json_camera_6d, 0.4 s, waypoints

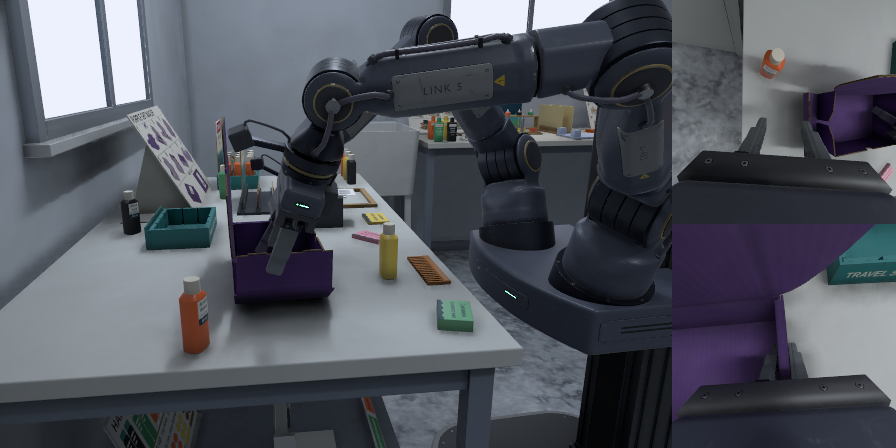R -149 46 1075, -49 86 14, -18 -26 95, 13. L -78 36 700, -34 81 48, -7 -53 85, 49. Base. Camera 353, 0 -96 -27
{"right": {"position": [-0.149, 0.046, 1.075], "rotation": [-0.851, -0.441, -0.286, -0.182, -0.264, 0.947], "gripper": 0.013}, "left": {"position": [-0.078, 0.036, 0.700], "rotation": [-0.937, -0.254, -0.239, -0.072, -0.529, 0.845], "gripper": 0.049}, "base": [0.000, 0.000, 0.000]}

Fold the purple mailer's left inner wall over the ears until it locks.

{"right": {"position": [-0.150, 0.051, 1.077], "rotation": [-0.848, -0.451, -0.279, -0.177, -0.257, 0.950], "gripper": 0.013}, "left": {"position": [-0.076, 0.077, 0.701], "rotation": [-0.920, -0.202, -0.336, -0.167, -0.574, 0.802], "gripper": 0.049}, "base": [0.000, 0.000, 0.000]}
